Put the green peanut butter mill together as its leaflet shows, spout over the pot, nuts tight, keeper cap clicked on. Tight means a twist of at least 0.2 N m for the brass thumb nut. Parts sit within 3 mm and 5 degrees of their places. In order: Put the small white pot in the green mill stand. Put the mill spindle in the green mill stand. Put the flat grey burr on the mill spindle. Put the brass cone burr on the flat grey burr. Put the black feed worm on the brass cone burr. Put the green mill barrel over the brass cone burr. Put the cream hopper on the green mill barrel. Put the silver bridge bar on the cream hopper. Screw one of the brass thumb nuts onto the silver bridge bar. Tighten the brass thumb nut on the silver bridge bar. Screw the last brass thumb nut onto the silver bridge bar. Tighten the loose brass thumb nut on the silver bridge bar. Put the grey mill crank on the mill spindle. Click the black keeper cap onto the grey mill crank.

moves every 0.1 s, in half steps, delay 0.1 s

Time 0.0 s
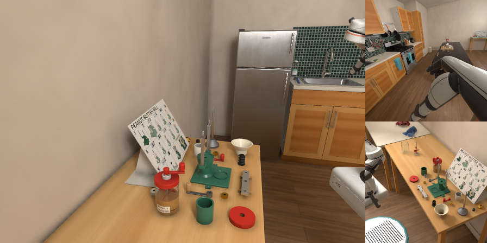C520 R706533496529572564595484475136t521485675i530648677m506649678r482650673l460647646e661481358

hold
Ri499500500m500498500
Ri497500500m500473498r500485502l500497502
Ri494500500m501437479r501441491l502469509
Ri493500499m502423446r502417458l509424494
Rm503446440r503431425l510415454
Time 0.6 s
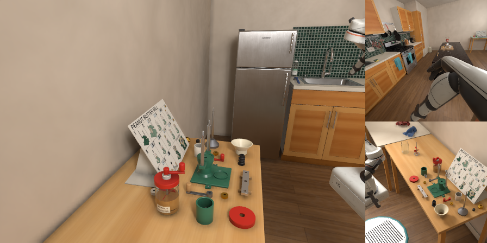C520 R706533496529572564595484475117t521484675i525648677m506599665r483606670l462625654e661481358

Rm502478458r502470435l506447436
Rm501496484r501495467l501487453
R500500500m500499491r501500492l500501479
Ri500501500m500500493r501500497
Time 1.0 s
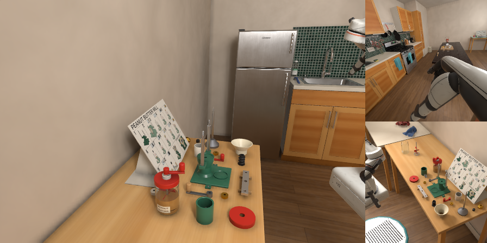C520 R706533496529572564595484475097t521484675i522643678m509562611r485557596l469555591e661481358

R492500500496502501500t500506501i500496500m500500495l501501495
R482502498490506504500t500511501i500490500r500500499
R469506496481510506500t500513501i500488500
R456510494474512510500t500513500i500489500
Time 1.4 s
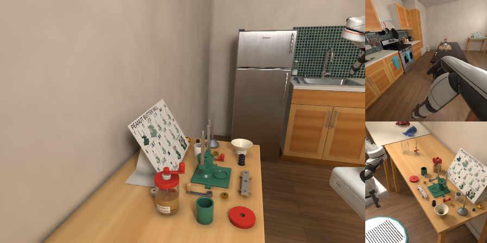C520 R703534495529575559595485473084t522493676i522635678m509562605r486557594l470556585e662480360

R441516486471510513500t500512500i500488500
R426524479470504514500t500512500i500488500
R415530470473498514500t500513500i500489500
R409530464480492510500t500511500i500495500
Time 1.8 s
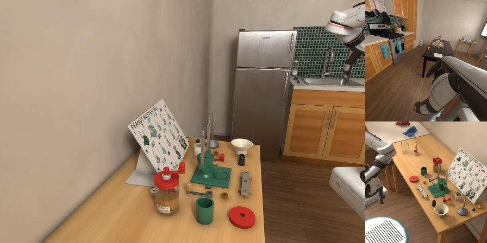C520 R689539491525588540595487470060t522509677i522620678m509562605r486557594l470556585e664477370

R405528459486488508500t500504500i500497500
R406526456488486508500t500503500
R404524455491484508500t500505500i500492500m500500499r500500499l501500499
R404524455493484507500t499502500i499499500m501500500r499500500l501500500
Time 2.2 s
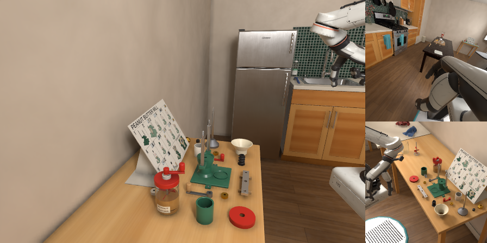C520 R668545482518592534597489479050t522517677i522615678m509562605r486557594l470556585e670477371

R406522454494484505500t500506500i500495500m500500499r500500499l500500499
R404520455494484505500t500499500i500504500m500500501r500500501l500499500
R404520455494484505500t500498500i500503500
R404520455496484504500
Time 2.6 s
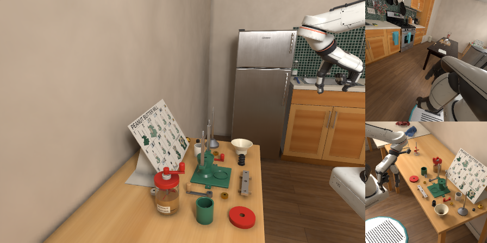C520 R647549472513594533599490491045t522520677i522613678m509562605r486557594l470555584e676477375

R404518452496482504500
R406518454497482506500
R406518454497482506500
R403518454497480506500
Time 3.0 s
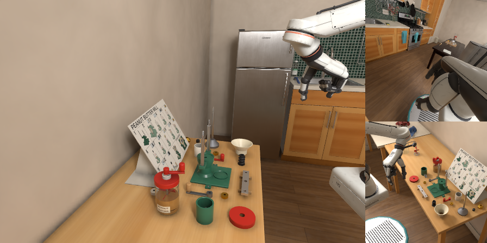C520 R626553462508594533600491503049t521518677i521615678m509562606r486557594l470555584e676476383

R403518454496478504500
R406516454497478506500
R404516452497478506500
R406516454497478506500
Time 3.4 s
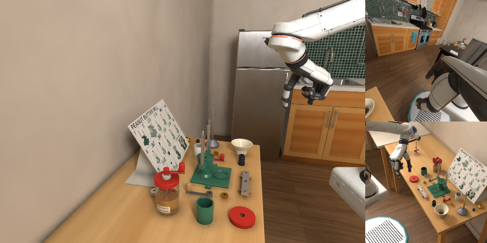C520 R604557452502594533598492518049t521518677i521615678m509562606r486557594l470555584e668474391

R407518452497474506500
R407516452500472506500
R410516452501470507500
R410516452501466507500
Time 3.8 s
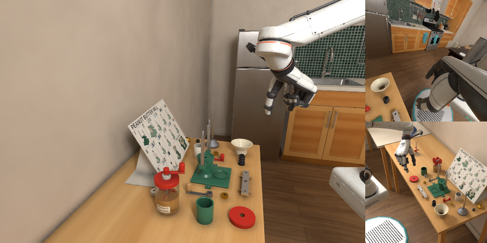C520 R583561442495594534593493535049t521518677i521615678m509562606r486557594l470555584e657474394

R421514456501462507500
R435512462500460508500
R453512470500460508500
R467510476501462510500
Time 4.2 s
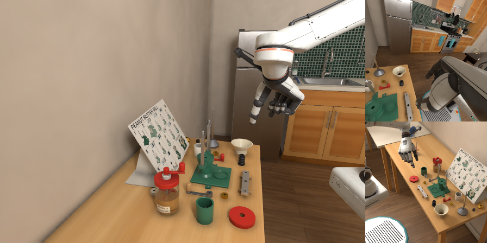C520 R566564433482593532580495559049t521518677i521615678m509562606r486557594l470555584e651474393

R478506482501462510500
R486504488502462509500
R492502491502464511500
R496502493502464511500
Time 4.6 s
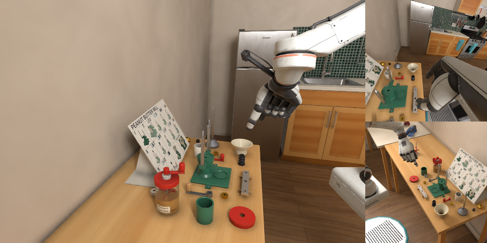C520 R561566429469591528562497579049t521518677i521615678m509562606r486557594l470555584e658474394

R497502494501470510500
R497500497500480508500
R496500498498488504500
hold
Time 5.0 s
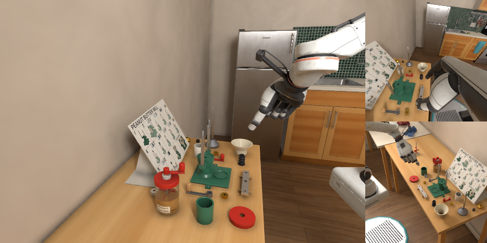C520 R559566427458588521545500589049t521518677i521615678m509562606r486557594l470555584e669474395

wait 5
R501498501
hold
R500498503
hold
R501500501
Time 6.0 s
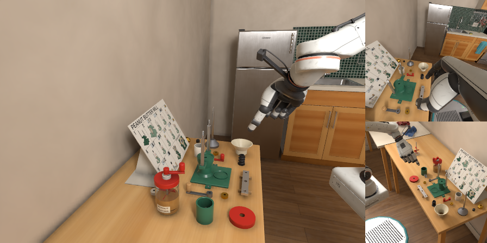C520 R559566427458588521544500590049t521518677i521615678m509562606r486557594l470555584e671474395

hold
B499496497
B495486489
B489473478
B484461468
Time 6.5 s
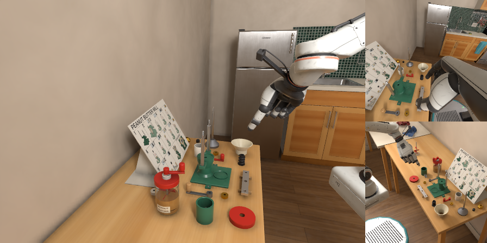C520 R560566431459588522546500589049t521518677i521615678m509562606r486557594l470555584e671474398

B480452460
B477446456
B477445455
B478448456
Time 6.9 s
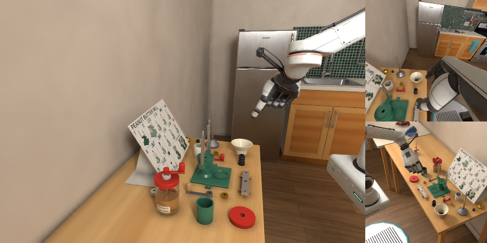C520 R575566464461589526556500583049t521518677i521615678m509562606r486557594l470555584e681474417

B481454461
B485463469
B490475478
B495489490
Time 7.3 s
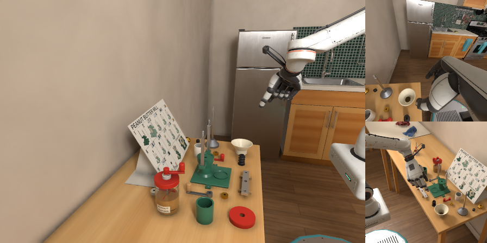C520 R594566495464589530565501576049t521518677i521615678m509562606r486557594l470555584e694474436

hold
hold
hold
hold
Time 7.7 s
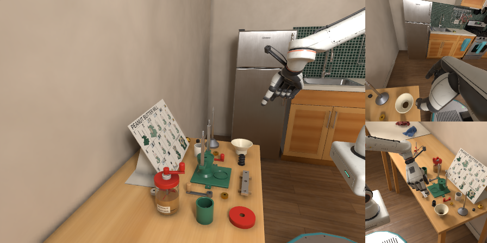C520 R596566498465588531566500575049t521518677i521615678m509562606r486557594l470555584e696474439

hold
R500504500
R500512500e500512500
R501522501e503524500
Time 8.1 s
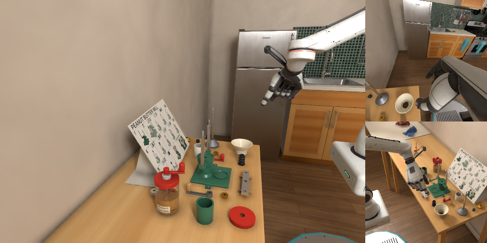C520 R596567499465588531566500575049t521518677i521615678m509562606r486557594l470555584e695474439

R501530501e503534500
R501538501e500538500
R500546500e497540500
R500548500e497540500
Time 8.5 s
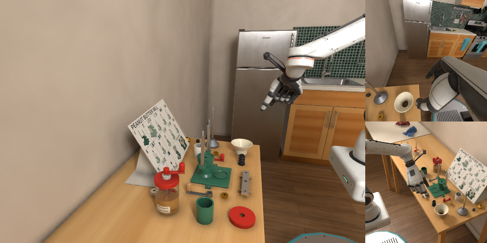C520 R596573499465589531566500575049t521518677i521615678m509562606r486557594l470555584e695481439

R503546500e500542500
R503542500e501542499
R500538500e500540500
R500540500e500540500
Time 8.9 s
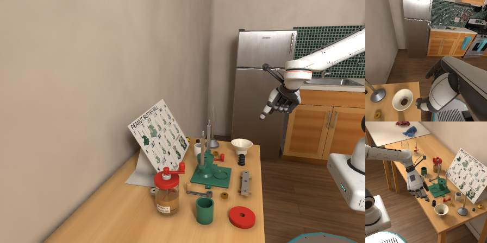C520 R596584499465588531566500575049t521518677i521615678m509562606r486557594l470555584e695490439

R501544501e500542500
R501540501e501542499
R500540500e500542500
R500540500e500542500
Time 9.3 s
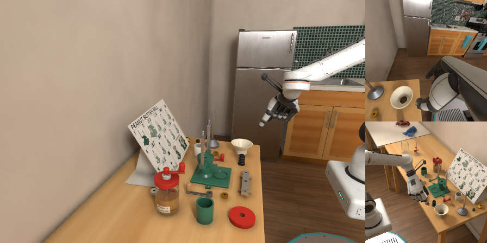C520 R596593499465588531566500575049t521518677i521615678m509562606r486557594l470555584e695499439

R501542501e501542499
R501540501e501540499
R500540500e500540500
R500542500e500542500
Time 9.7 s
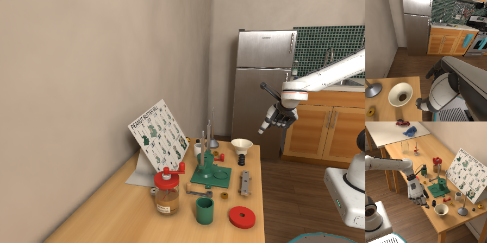C520 R596602499465588531566500575049t521518677i521615678m509562606r486557594l470555584e695508439

R500540500e503542500
R501540501e503542500
R501540501e501542499
R501540501e501542499
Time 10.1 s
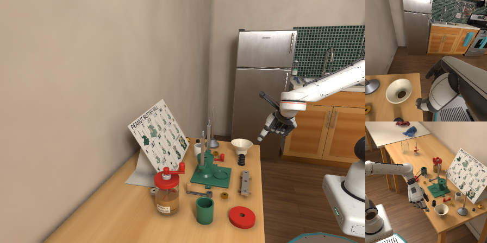C520 R596611499465588531566500575049t521518677i521615678m509562606r486557594l470555584e695518439

R501540499e500542500
R501540499e500540500
R500536500e501540499
R501528501e504542499
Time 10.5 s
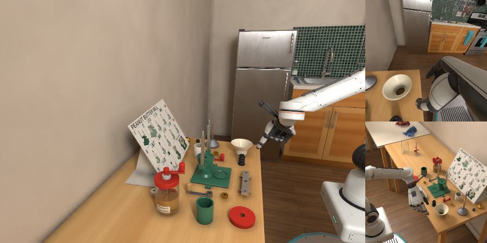C520 R596620498465588531566500575049t521518677i521615678m509562606r486557594l470555584e695527439

R501518501e504532499
R500508500
hold
hold
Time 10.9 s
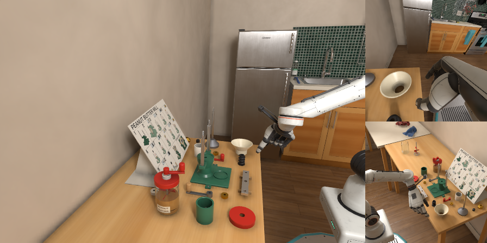C520 R596625499465588531566500575049t521518677i521615678m509562606r486557594l470555584e696533439

hold
hold
R486490505501494501500
R468478510501486501500
R451466515501476504500
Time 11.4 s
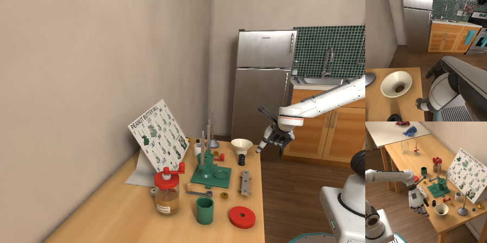C520 R595624499464588531565500576049t521518677i521615678m509562606r486557594l470555584e696533439

R437462517503470506500
R426466520503468506500
R417476522504466507500
R411486522504466507500
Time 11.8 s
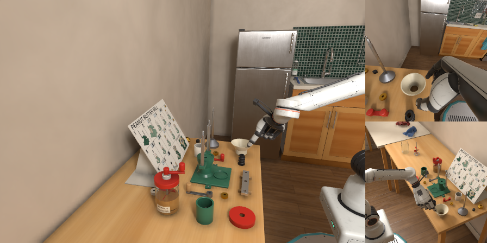C520 R582617502456587523548501588049t521518677i521615678m509562606r486557594l470555584e694533438

R410494520502466509500
R410502520502466509500
R409504519504464510500
R409508519502466511500
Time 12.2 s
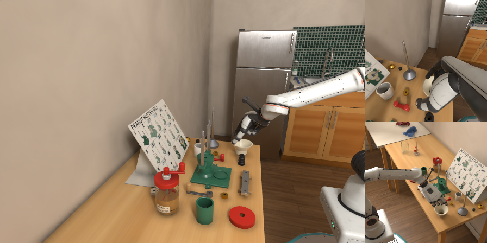C520 R561615507448585512524500597049t521518677i521615678m509562606r486557594l470555584e685532440

R407510520501466510500
R411512519500468508500
R420510517500470508500
R440506512501478507500
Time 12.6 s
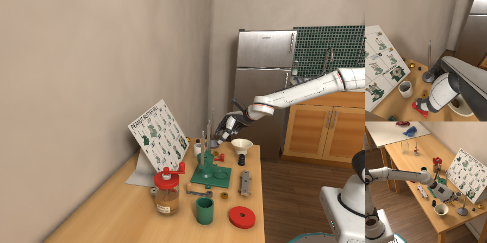C520 R540618510443582498498501600049t521518677i521615678m509562606r486557594l470555584e673533444

R460504510501486507500
R481500506501492504500
R496498501
hold
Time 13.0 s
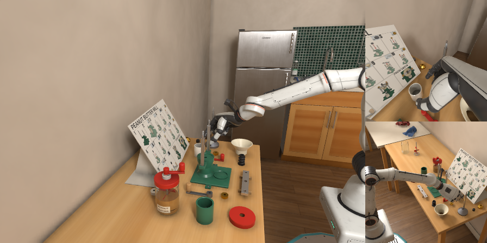C520 R530619512441580491485500599049t521518677i521615678m509562606r486557594l470555584e666534448

hold
hold
hold
hold
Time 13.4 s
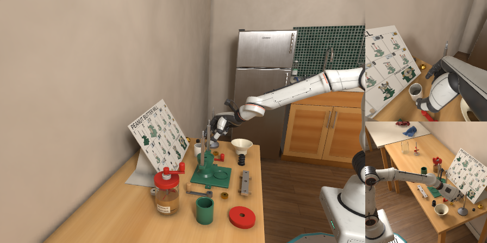C520 R530619512441580491485500599049t521518677i521615678m509562606r486557594l470555584e666534448

R503498497
hold
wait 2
R489514500
R475530496499500501500
